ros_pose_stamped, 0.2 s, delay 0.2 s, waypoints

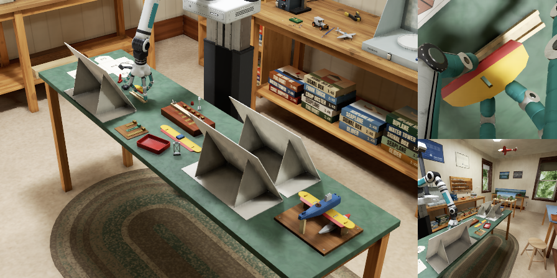R 584 25 63, -1 -11 -99, -99 14 0, 41, tips 0 -29 146, 97 -32 142, 17 23 146, -16 23 146, -90 -30 145. Base. Camera 2229 2088 1395, -61 -59 -53, -69 72 0
pose: {position: {x: 0.5839, y: 0.0245, z: 0.0629}, orientation: {x: 0.656, y: -0.753, z: 0.037, w: 0.042}}
gripper: {position: 0.0412}
thumb: {thumb_x: 0.0000, thumb_y: -0.0287, thumb_z: 0.1460}
index: {index_x: 0.0967, index_y: -0.0315, index_z: 0.1421}
middle: {middle_x: 0.0169, middle_y: 0.0231, middle_z: 0.1463}
ring: {ring_x: -0.0164, ring_y: 0.0233, ring_z: 0.1465}
little: {little_x: -0.0904, little_y: -0.0295, little_z: 0.1448}
base: {forward: 0.0000, left: 0.0000, turn_left: 0.000}

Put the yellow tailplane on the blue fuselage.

pose: {position: {x: 0.5807, y: 0.0915, z: 0.1267}, orientation: {x: 0.656, y: -0.753, z: 0.033, w: 0.042}}
gripper: {position: 0.0262}
thumb: {thumb_x: 0.0000, thumb_y: -0.0161, thumb_z: 0.1401}
index: {index_x: 0.0992, index_y: -0.0323, index_z: 0.1404}
middle: {middle_x: 0.0105, middle_y: 0.0134, middle_z: 0.1421}
ring: {ring_x: -0.0103, ring_y: 0.0137, ring_z: 0.1415}
little: {little_x: -0.0905, little_y: -0.0297, little_z: 0.1446}
base: {forward: 0.0001, left: -0.0004, turn_left: 0.000}
